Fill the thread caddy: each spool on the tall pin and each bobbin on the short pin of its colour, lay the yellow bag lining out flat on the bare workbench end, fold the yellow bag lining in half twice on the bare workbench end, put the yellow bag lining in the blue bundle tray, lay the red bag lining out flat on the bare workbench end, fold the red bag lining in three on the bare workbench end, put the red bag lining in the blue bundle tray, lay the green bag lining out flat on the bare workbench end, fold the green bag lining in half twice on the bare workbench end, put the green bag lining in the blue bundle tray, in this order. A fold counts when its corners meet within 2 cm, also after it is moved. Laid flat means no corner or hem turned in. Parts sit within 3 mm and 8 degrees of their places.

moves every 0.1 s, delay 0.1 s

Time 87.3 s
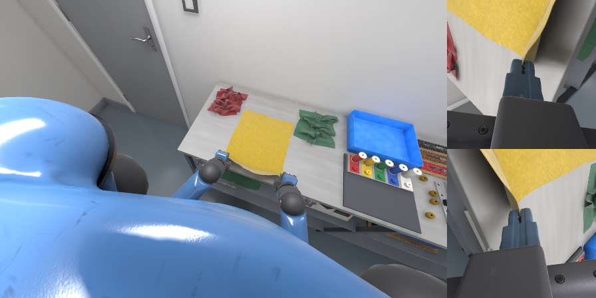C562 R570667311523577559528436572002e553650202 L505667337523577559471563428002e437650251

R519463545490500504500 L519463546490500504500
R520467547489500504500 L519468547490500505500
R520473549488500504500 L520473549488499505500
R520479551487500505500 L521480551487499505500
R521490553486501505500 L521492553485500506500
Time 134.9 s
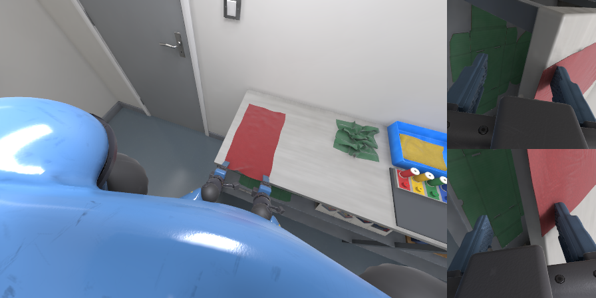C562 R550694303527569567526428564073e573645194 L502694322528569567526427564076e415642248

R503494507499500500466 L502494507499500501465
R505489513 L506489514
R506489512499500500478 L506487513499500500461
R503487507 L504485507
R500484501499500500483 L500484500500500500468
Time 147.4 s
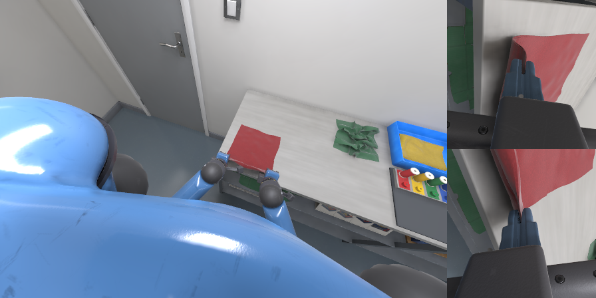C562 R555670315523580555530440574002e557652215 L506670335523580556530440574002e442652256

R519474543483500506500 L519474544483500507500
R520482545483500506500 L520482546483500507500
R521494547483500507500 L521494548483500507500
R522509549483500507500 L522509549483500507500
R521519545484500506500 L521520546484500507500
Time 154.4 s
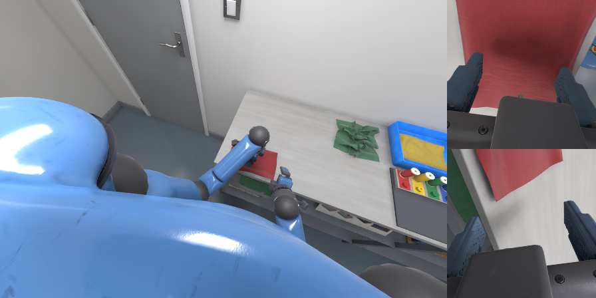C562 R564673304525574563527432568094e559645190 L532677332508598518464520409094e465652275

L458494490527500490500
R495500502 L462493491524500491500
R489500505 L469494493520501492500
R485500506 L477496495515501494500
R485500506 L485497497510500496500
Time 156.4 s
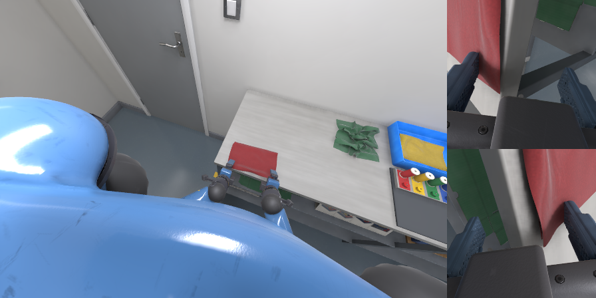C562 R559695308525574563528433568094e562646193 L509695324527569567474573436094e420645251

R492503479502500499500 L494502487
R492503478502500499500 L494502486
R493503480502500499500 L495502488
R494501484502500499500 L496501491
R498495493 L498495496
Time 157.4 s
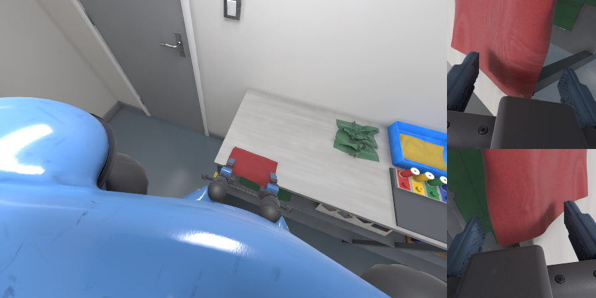C562 R559692307527570567526428564094e564645191 L510692327527569567474572436094e424647251

R504490509 L503491509
R500482500 L501482500
R498476495 L498476495
R497474494 L497474494
R499477497 L499477496
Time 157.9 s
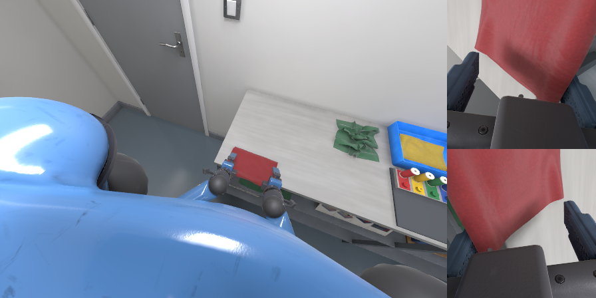C562 R559682308527570567526428564094e564646192 L510682328527569567474572436094e425647251

R500481500 L501481500
R501489501 L501489502
hold
hold
hold
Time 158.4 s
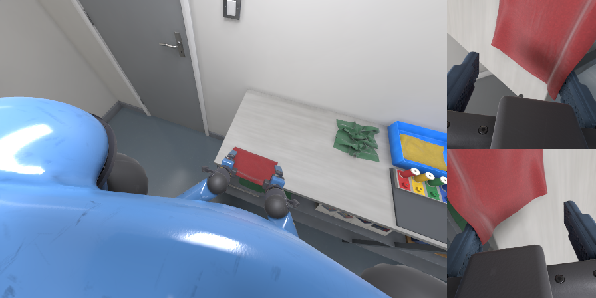C562 R559677308527570567526428564094e563646192 L511677328527569567474572436094e425647251

R499500500500500500460 L499500499500500500460
R499501499500500500460 L499501499500500500460
R499504497500500500460 L499504497500500500460
R498507494 L498507494500500500460
R498509492500500500460 L497508492500500500460
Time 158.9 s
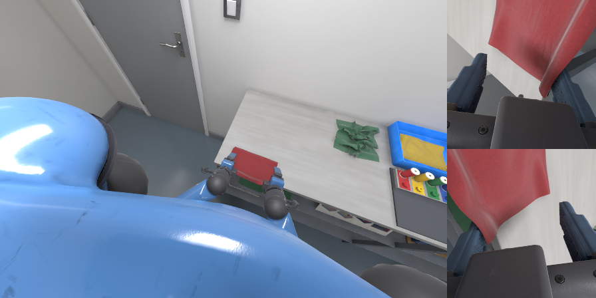C562 R559678307527570567526428564070e564645191 L510678326527570567474572436063e423646251

R497509491500500500460 L497509491500500500460
R497509491500500500460 L497510492500500500460
R497509492500500500460 L497510492500500500466
R497510492 L497509491
R497509492 L497509492
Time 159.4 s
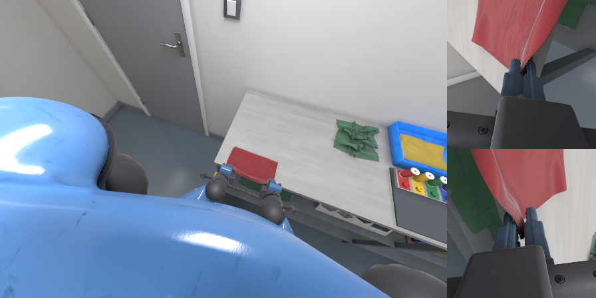C562 R557684302527570567526428564006e569643188 L508684322527569567474572436003e418645252

R498505495 L498506495
hold
hold
R500500500
hold
R500500500
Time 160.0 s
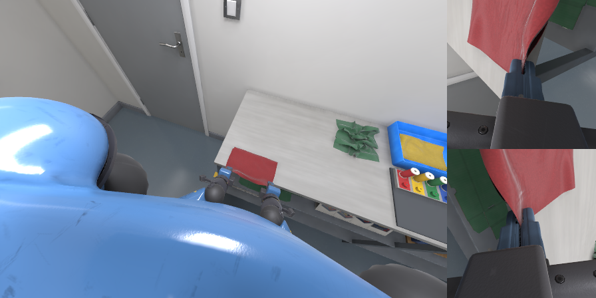C562 R557685301527570567526428564006e570642187 L508684321528568567475573436003e417644253

hold
hold
R502489505 L502492505
R504477511 L504480511
R508464519 L508465519
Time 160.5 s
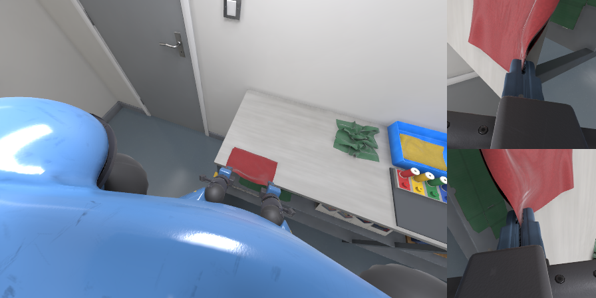C562 R558680303527570567526428565006e568643188 L509680323527569567474572436003e420645252

R512454526 L511454525
R515451531499500500500 L515451531499500501500
R518454536497500501500 L519454536497500501500
R523459541496500501500 L523458541496500501500
R527463545496500501500 L526463545496500502500
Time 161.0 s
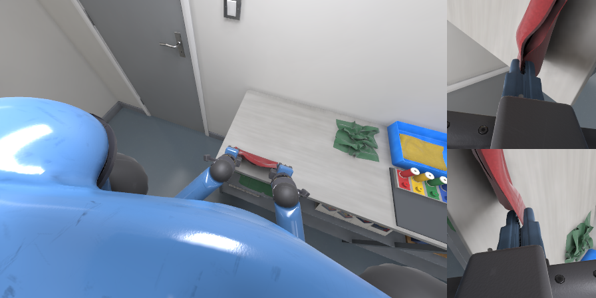C562 R565658319526572565527430567006e555652214 L517658338527572564473570433003e447653262

R528466547496501502500 L528467547496499502500
R529469548495501502500 L529469547495499502500
R530472549495500502500 L530472549495500502500
R530476551496500501500 L530475551496500502500
R530480553497500501500 L530480553497500501500
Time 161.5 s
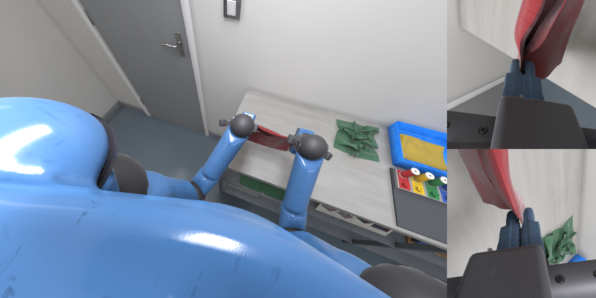C562 R581641345523578558529438573006e559648257 L532641364523578558471562427003e478646291

R530484554498500501500 L531485554498500501500
R530489556499500501500 L531489555498500500500
R530493557499500500500 L531492556499500500500
R530495557499500500500 L531495557499500500500
R530496556 L531496556
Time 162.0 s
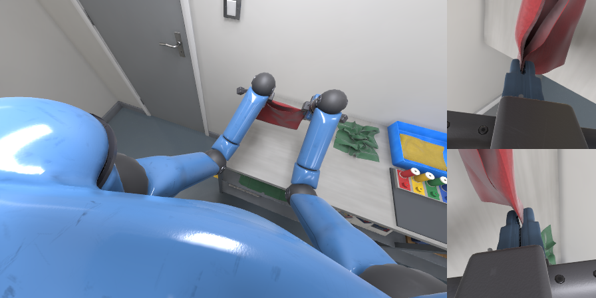C562 R599634375522582554530442576006e570632284 L550634395521581554469558425003e495628315

R528496552500501500500 L529497552500500500500
R525497548 L526497547500500500500
R519497538500500500500 L521497537
R513498526 L515498525500500499500
R507499513 L509499513
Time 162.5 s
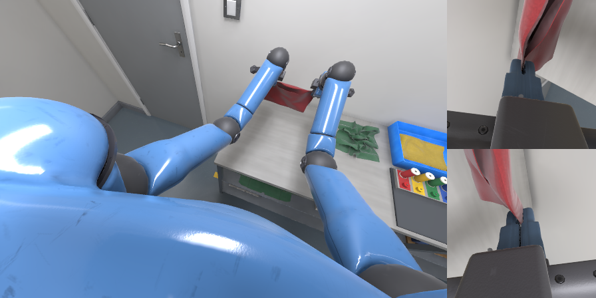C562 R612632400521583552531444577006e577612299 L563632420521583552469556423003e504605329

R501499504
hold
R498500499500500500500
hold
hold
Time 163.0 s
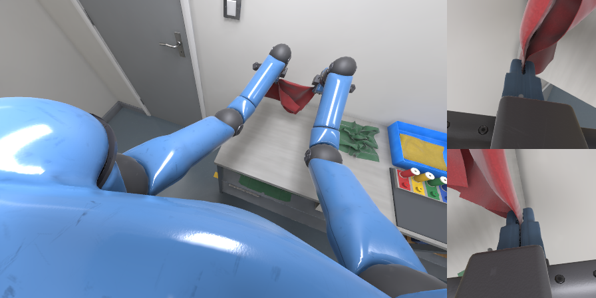C562 R614632403521582552531443576006e578611300 L565632422521582553470557424003e504603331

hold
hold
B500499500
R500499500 B500496500
B500492500
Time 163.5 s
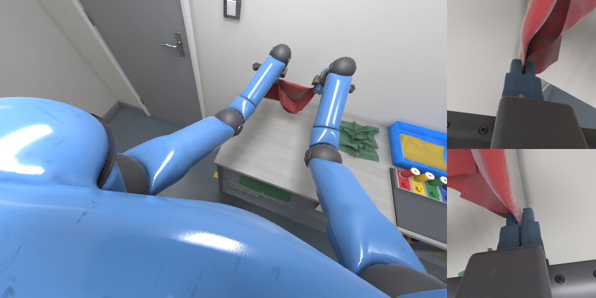C562 R614632402522582552531443576006e578611300 L565632422522582553470557424003e505603330

B501486500
B501481499
B501475499
B500470500
B501465500
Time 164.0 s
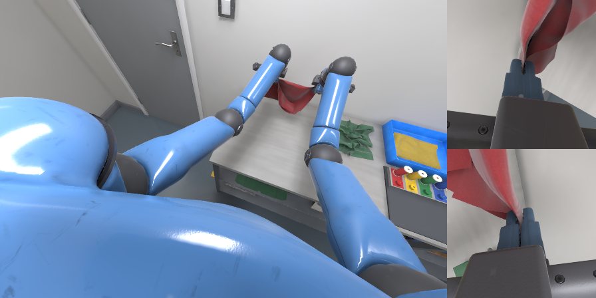C562 R614632402522582552531443576006e578611300 L565632422522582553470557424003e504603330

B501461500
B501457499
L501500500 B501452499
B502448499
B502445500
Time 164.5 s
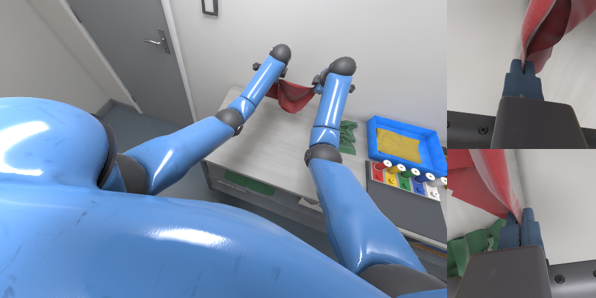C562 R614632403522582552531443576006e581611299 L565632422522582553470557424003e508603329

B502442500
B502439499
B502437499
B502435499
B502434499
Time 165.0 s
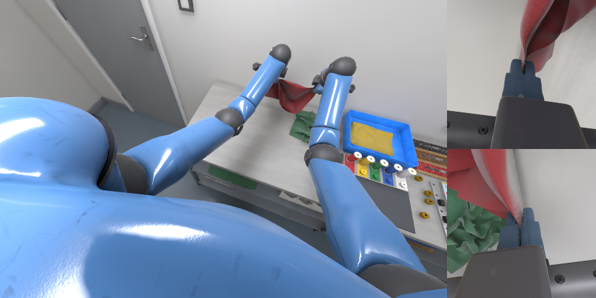C562 R614632403522582552531443576006e582611299 L565632422522582553470557424003e508603329

B502433499
B502432499
B502431500
B502431500
B502432499
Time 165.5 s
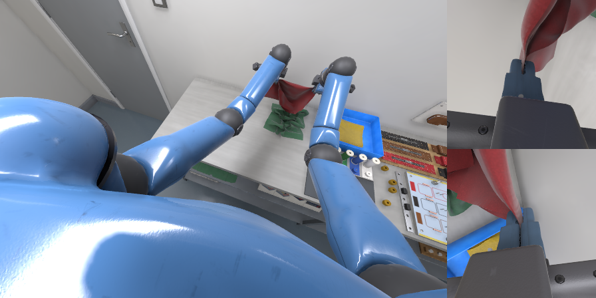C562 R614632403521582552531443576006e582611299 L565632422521582553470557424003e508603329

B502433499
B502435499
B502437499
B502440499
B501442499
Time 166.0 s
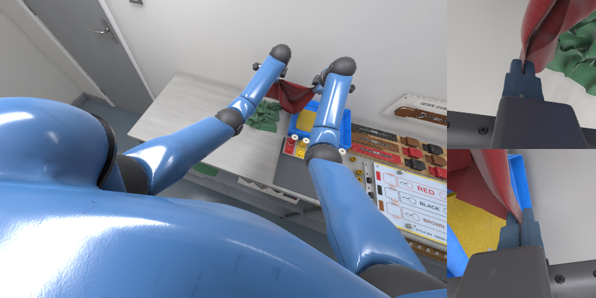C562 R614632403521582552531443576006e578611300 L565632422521582553470557424003e504603331

B501445500
B502449500
B502453499
B501457499
B501461500
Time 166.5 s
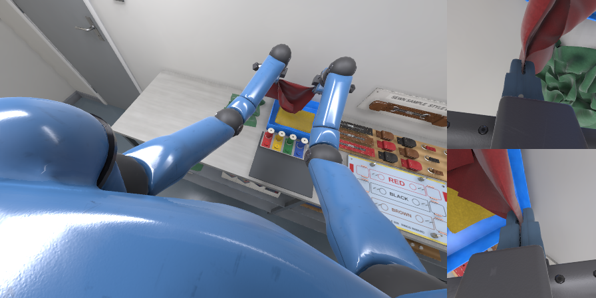C562 R613632403521582552531443576006e579611300 L565632423521582553470557424003e506603330

B501466500
B501471499
B501476499
B501481500
B500486500
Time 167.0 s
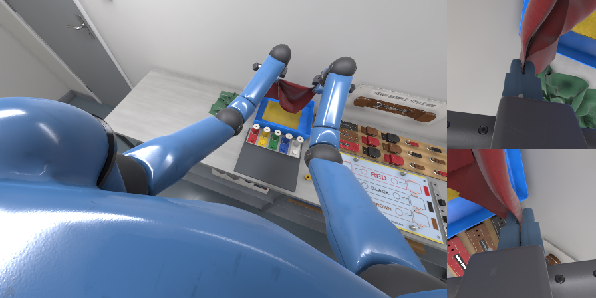C562 R613632403521582553531443576006e578611300 L565632423521582553470557424003e504603330

B500492500
hold
hold
hold
hold
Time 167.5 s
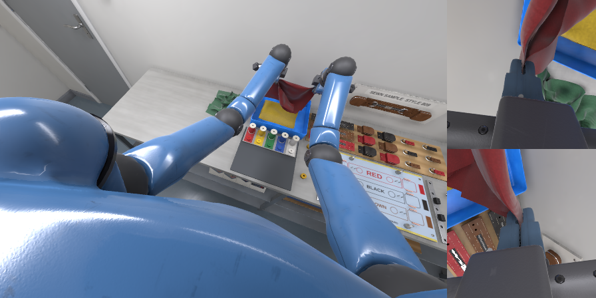C562 R614632403521582552531443576006e578611300 L565632422521582553470557424003e504603331

hold
hold
hold
hold
hold
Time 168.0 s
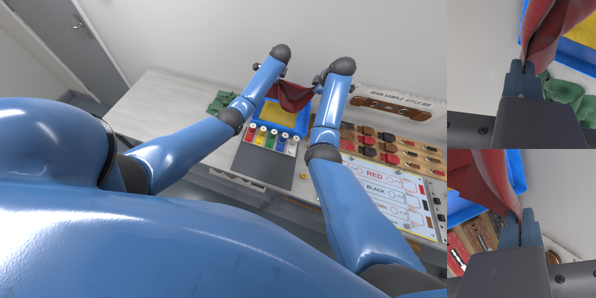C562 R614632403521582552531443576006e578611300 L565632422521582553470557424003e504603331

hold
hold
hold
hold
hold
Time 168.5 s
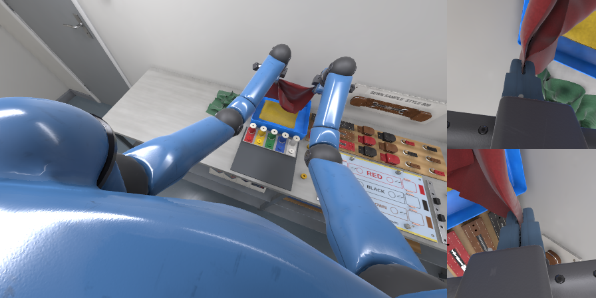C562 R614632403521582552531443576006e578611300 L565632422521582553470557424003e504603330

hold
hold
hold
hold
hold
